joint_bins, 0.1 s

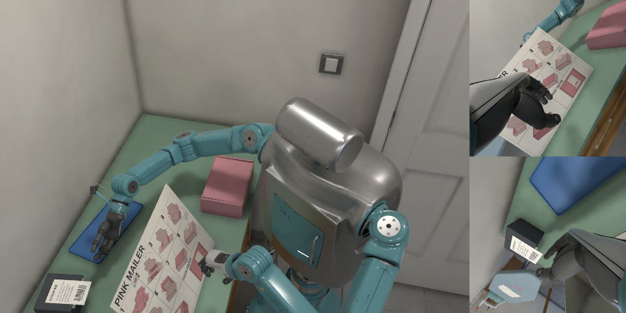R joints 37 57 -25 91 79 -48 157, 629 -357 958, 86 52 -1, 0 -1 -100, 14, tips 15 26 125, 15 67 125, 6 44 75. L joints 72 23 -61 115 69 -74 7, 412 -38 993, 2 -9 -100, -26 96 -9, 35, tips 15 -22 124, 21 -72 125, 4 -72 125. Torso joints 281. Base. Camera 833 494 2085, -49 -54 -68, -75 66 1

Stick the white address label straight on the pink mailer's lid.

128 128 128 128 128 128 128 37 128 128 128 128 128 128 128 128 128 128 128 128 128 128 128 128 93 128 128 128 128 128 128 128 128 128 128 128 128 128
